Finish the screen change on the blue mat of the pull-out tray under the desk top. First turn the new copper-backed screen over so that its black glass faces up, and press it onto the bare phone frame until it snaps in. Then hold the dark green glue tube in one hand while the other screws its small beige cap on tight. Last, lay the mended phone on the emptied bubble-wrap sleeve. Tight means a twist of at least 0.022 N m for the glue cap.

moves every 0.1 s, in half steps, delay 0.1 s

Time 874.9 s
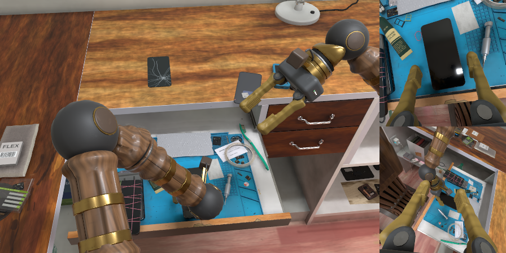C547 R527618366426559468463503593050e622626348 L501697373493582557599500511089e459591330

L499526502
L500516497
hold
hold
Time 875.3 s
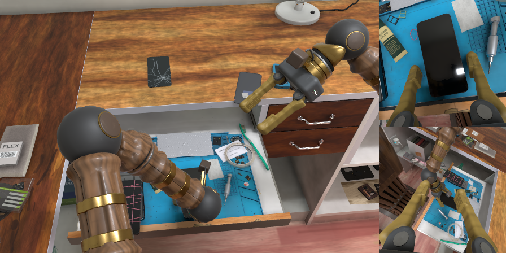C547 R527618366426559468463503593050e622626348 L501702374494582557599500511089e459596332

hold
L500500497500500500490
L500500497500500500490
L500500497500500500490
L500502497500500500490
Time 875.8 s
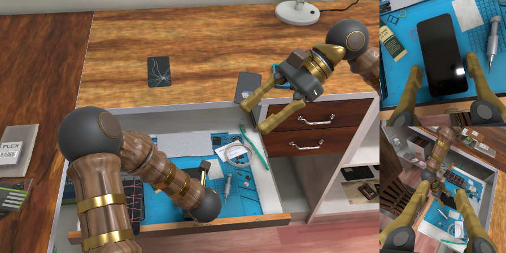C547 R527618366426559468462503593050e622626348 L501701373494582557599500511080e459596332

hold
hold
hold
L501502498500500500490
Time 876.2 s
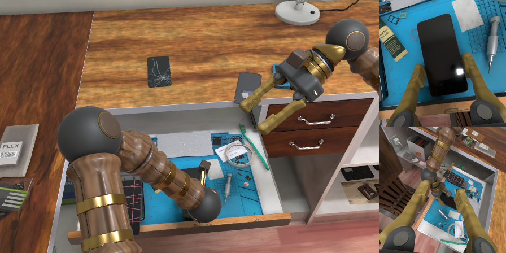C547 R527618366426559468462503593050e622626348 L501701373494582558599500511074e459596332

hold
hold
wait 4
L502488497
L502474497
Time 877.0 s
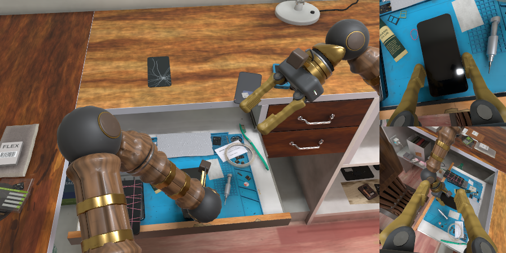C547 R527618366426559468462503593050e622626348 L501701373494582558599500511073e459596332

L501460498
L501456496
L498466496
L500480497500500500500
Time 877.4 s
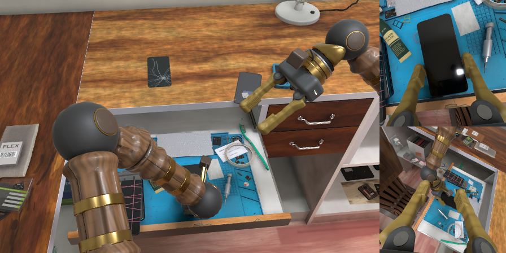C547 R527618366426559468462503593050e622626348 L501697373494582557599500511073e459591330

hold
hold
hold
L498496506500514500500
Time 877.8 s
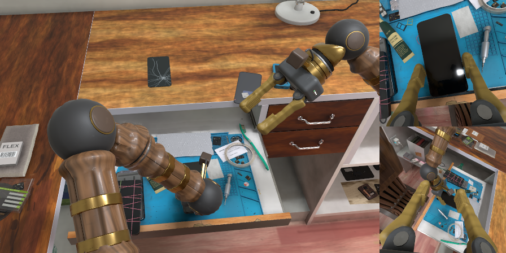C547 R527618366426559468462503593050e622626348 L501694374494582557599500511073e459589329

L494494518497532500500
L490488537497556500500
L488484551497576500500e470486481
L486482561500588500500e482486484
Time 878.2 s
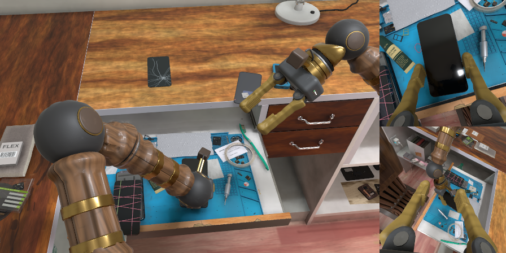C547 R527618366426559468463503593050e622626348 L500694378505583556600500490073e455588327

L481484570501594498500e504494498
L473492589501594498500e544510524
L467498604502594501500
L466498609502586501500e596560569
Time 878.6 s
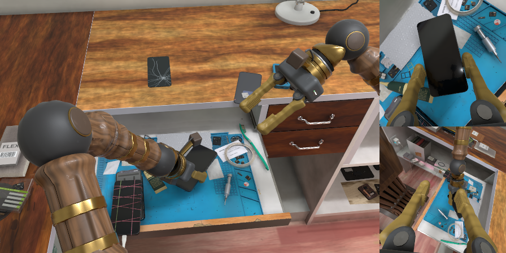C547 R527618366426559468463503593050e622626348 L497692391534583544580499440073e452585324

L469498598503576500500e585592573
L473500586503566500500e566620569
L477508572502554497500e544644562
L483516562502542497500e533662553
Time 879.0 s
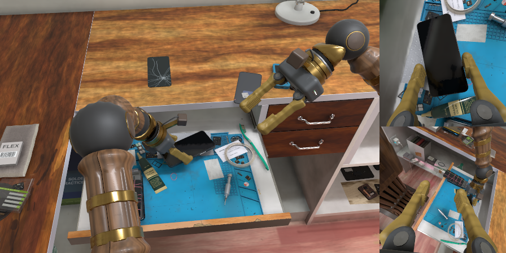C547 R527618366426559468463503593050e622626348 L491693409550583525546499411073e464594333

L488522543502530497500e525660540
L492526524e516636526
L500522507
L501518496
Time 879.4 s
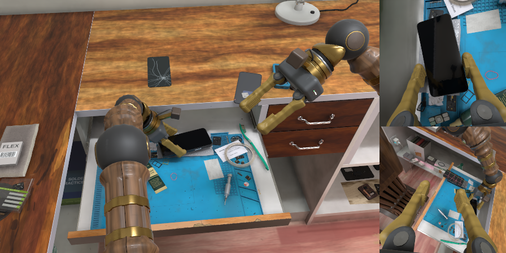C547 R527618366426559468463503593050e622626348 L489697418555582516530499404073e469613339

L500510493
hold
hold
hold
L500498490500500500507
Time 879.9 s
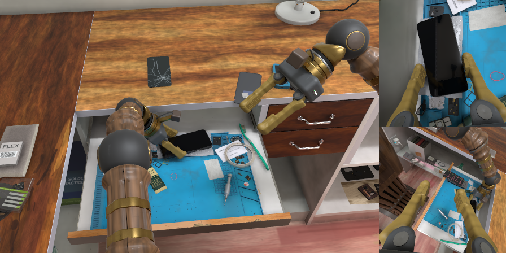C547 R527618366426559468462503593050e622626348 L489699418555582517530500405073e469616340

hold
L500498490500500500515
hold
L501496488
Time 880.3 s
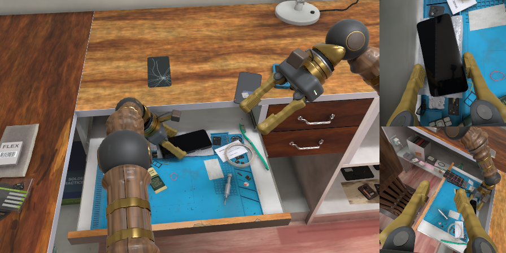C547 R527618366426559468462503593050e622626348 L489699418555582517530500404083e469617340

L501494488
hold
L500486490
L501476486
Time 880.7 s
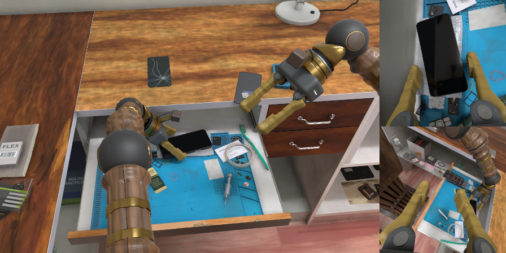C547 R527618366426559468462503593050e622626348 L489699418555582517530500404088e469616340

L502458477
L504444461
L506432437
L512428415e493404468
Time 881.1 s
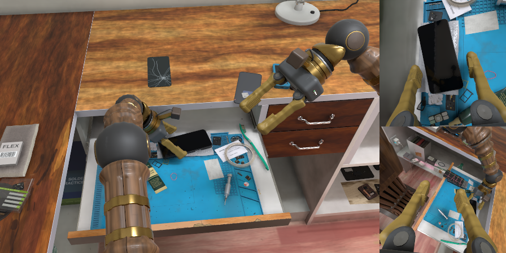C547 R527618366426559468462503593050e622626348 L490694416555582517530500404088e469609338

L522424398e493396458
L532422390e497400453
L538422392
L540424396
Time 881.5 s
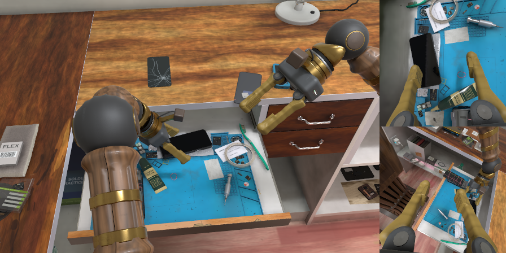C547 R527618366426559468462503593050e622626348 L492682401555582518530501405088e467587330

L533436413
L526452433
L516472460
hold
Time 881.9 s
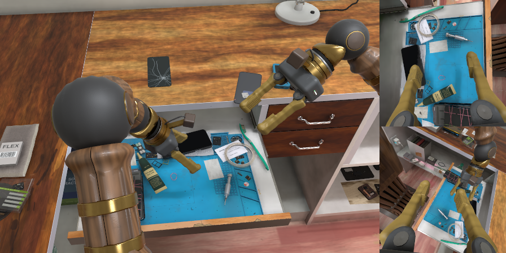C547 R527618366426559468462503593050e622626348 L498671386555582518530501405088e468571319

L503496492
hold
hold
hold
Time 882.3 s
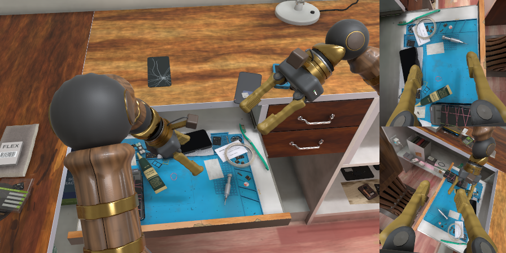C547 R527618366426559468462503593050e622626348 L499669384555582517530500405088e469569317

hold
hold
hold
hold
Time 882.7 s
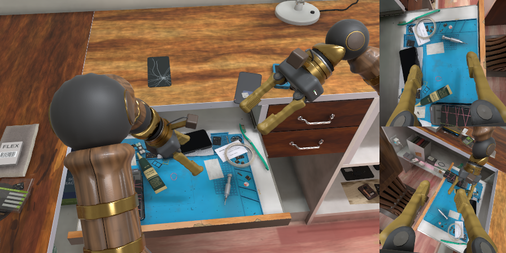C547 R527618366426559468462503593050e622626348 L499669384555582517530500405088e469570317

hold
hold
hold
hold
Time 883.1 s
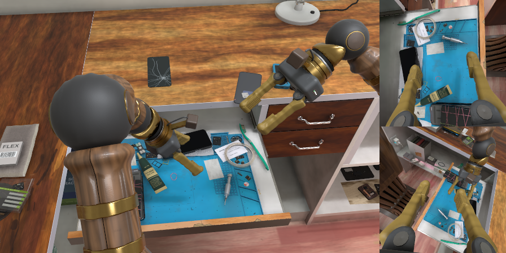C547 R527618366426559468462503593050e622626348 L499669384555582517530500405088e469570317

done
